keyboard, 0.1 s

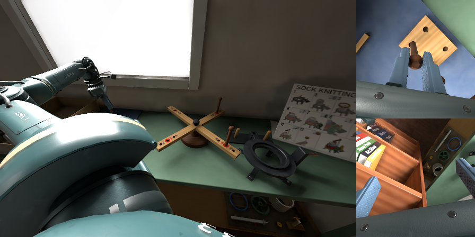R 449 73 -65, 0 100 0, -61 0 79, 110. L -366 320 556, 16 98 7, 39 0 -92, 19. Base. Head 52 36. Camera 477, 0 59 81, 100 0 0

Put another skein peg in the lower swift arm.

L> d21 r3 w4 e1 x18
